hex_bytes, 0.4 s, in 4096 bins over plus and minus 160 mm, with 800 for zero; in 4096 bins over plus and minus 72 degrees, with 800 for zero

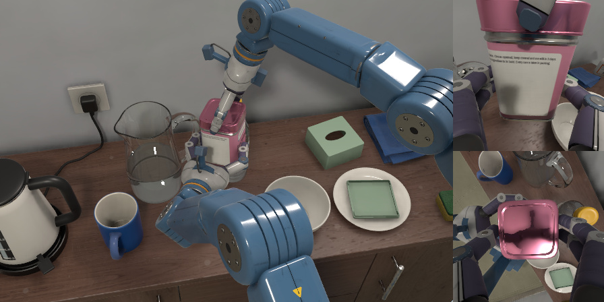R -5 742 718, -30 95 -5, 30 15 94, 81, tips 0 -50 146, 12 49 147, -12 49 147. L -6 818 700, 31 17 93, 95 -7 -30, 72, tips 0 46 145, 12 -44 146, -12 -44 147. Camera 1074, 0 77 64, 100 0 0

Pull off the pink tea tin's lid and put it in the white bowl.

80B7FF7EC80080080079E80080F7F88007EC7FA8007DF7F973C7FB8088008008008B2800800800800800800800800800
